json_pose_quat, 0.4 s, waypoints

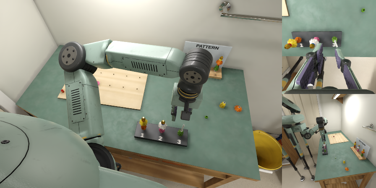R 493 -210 186, 1 -1 -100, 2 -100 1, 28. Base. Camera 178 -151 738, 56 15 -82, 22 -97 -2
{"arm": {"position": [0.493, -0.210, 0.186], "rotation": [0.003, 1.000, 0.010, 0.004], "gripper": 0.028}, "base": [0.000, 0.000, 0.000]}

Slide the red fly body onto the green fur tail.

{"arm": {"position": [0.519, -0.063, 0.185], "rotation": [-0.001, 0.999, 0.049, 0.002], "gripper": 0.022}}
